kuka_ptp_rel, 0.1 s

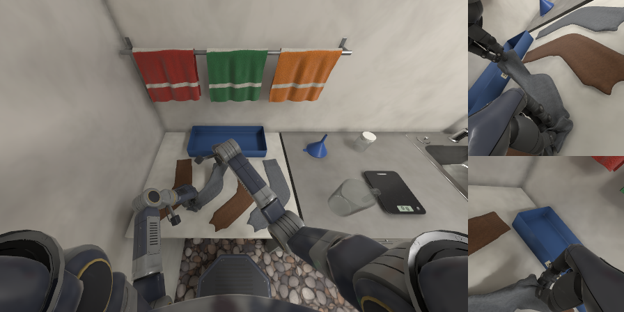R joints -23 32 -15 74 -4 -69 18, 545 73 382, 3 1 -100, 94 34 3, 0, tips 16 33 124, 20 47 125, 6 48 126, -12 47 122, -27 49 110. L joints 15 -9 2 103 35 -76 -65, 377 186 294, 2 -2 -100, -71 70 -3, 2, tips 14 -33 125, 22 -50 125, 4 -49 125, -13 -47 122, -28 -49 109. Torso joints 753. Base. Head 0 52. Camera 107 1 985, 62 0 -79, 0 -100 0

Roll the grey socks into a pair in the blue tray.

R: PTP_REL {A1 0.05, A2 0.03, A3 0.02, A4 -0.01, A5 0.04, A6 0.00, A7 -0.07}
L: PTP_REL {A1 -0.01, A2 -0.05, A3 0.00, A4 0.28, A5 -0.03, A6 -0.18, A7 0.14}
L: GRIP(0.0)
L: SET_thumb({thumb_x 1.0, thumb_y -6.9, thumb_z -4.7})
L: SET_index({index_x -0.9, index_y 4.2, index_z -2.8})
L: SET_middle({middle_x 0.0, middle_y 2.1, middle_z -1.7})
